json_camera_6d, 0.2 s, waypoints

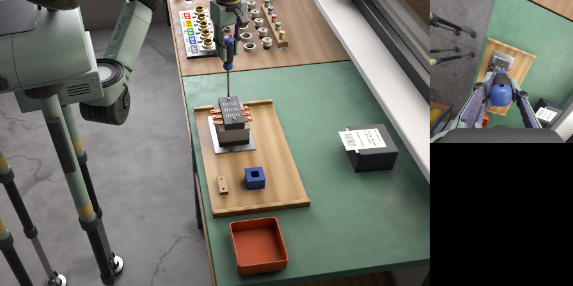R 37 -256 1328, 1 72 69, 88 -33 33, 31. Base. Camera 1012, -1 -72 -69
{"arm": {"position": [0.037, -0.256, 1.328], "rotation": [-0.473, -0.604, 0.642, 0.881, -0.335, 0.334], "gripper": 0.031}, "base": [0.000, 0.000, 0.000]}

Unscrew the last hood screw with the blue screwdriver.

{"arm": {"position": [0.036, -0.256, 1.328], "rotation": [0.056, -0.690, 0.721, 0.998, 0.029, -0.050], "gripper": 0.022}, "base": [0.000, 0.000, 0.000]}
